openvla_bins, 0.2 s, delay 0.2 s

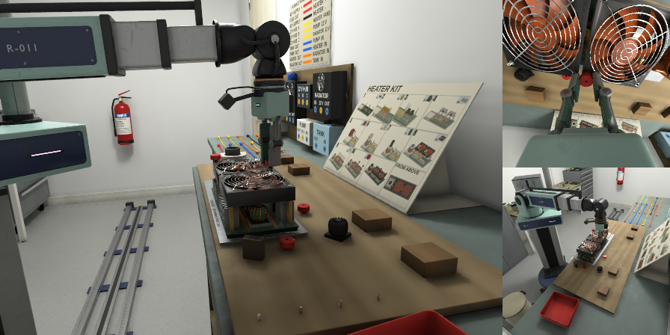R 40 -21 710, 3 97 24, -43 -20 88, 22. Base. Camera 276, -3 -97 -24

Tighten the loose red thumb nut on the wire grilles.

128 128 128 127 87 118 86 128 128 128
